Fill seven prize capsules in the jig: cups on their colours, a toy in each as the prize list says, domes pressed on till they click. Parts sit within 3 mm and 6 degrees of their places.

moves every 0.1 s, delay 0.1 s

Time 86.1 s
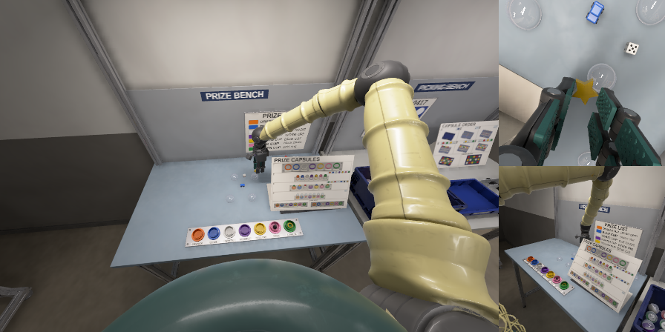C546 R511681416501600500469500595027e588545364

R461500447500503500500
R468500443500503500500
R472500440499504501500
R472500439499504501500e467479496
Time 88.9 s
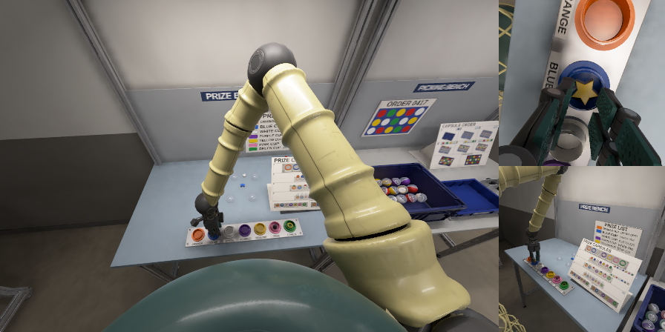C546 R461697331500600500490500599040e515535358

hold
hold
hold
R499499499499496502461
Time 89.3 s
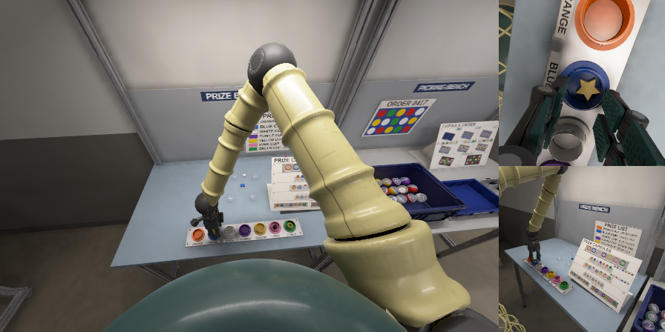C546 R461697332500600500490500599039e515535358

R498499499498491505500
R496498499496486508500
R495497498494482511500
R495497498494480512500
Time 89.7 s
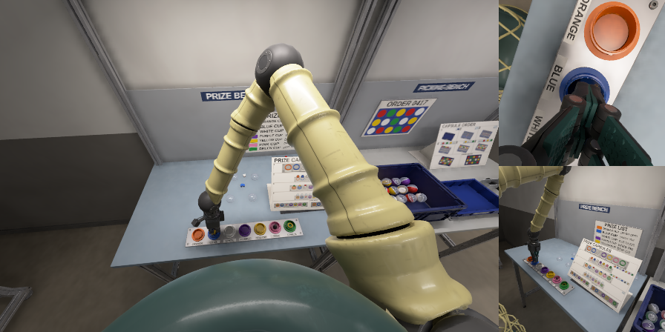C546 R459696331489599493470504595000e523536361

R495498499494479512500
R494498498493480512500
R494497498493480512500
R495497498494480512500
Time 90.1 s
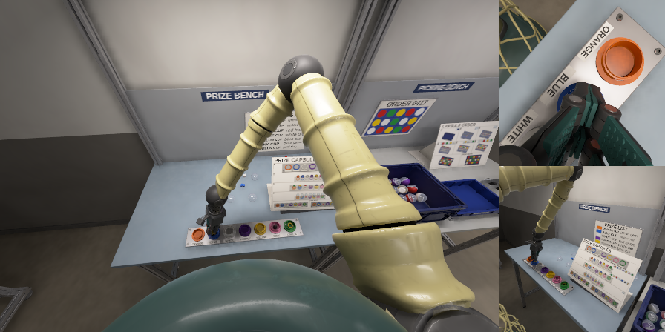C546 R457695330478596480445505583000e536542366

R496498498494480512500
R496499499495484510500
R497501499496488507500
R497504499498493504500
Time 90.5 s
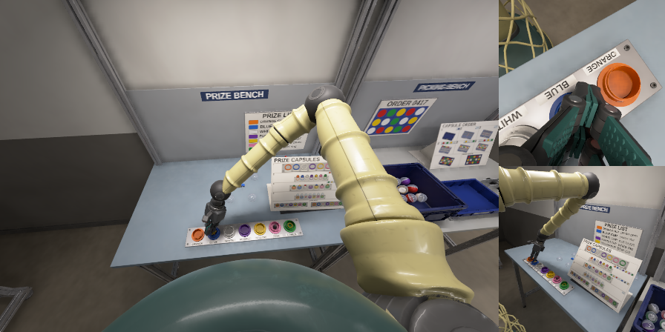C546 R455694330471589465423500564000e562566372

R498507499
R499508499
R500508499
R500505500
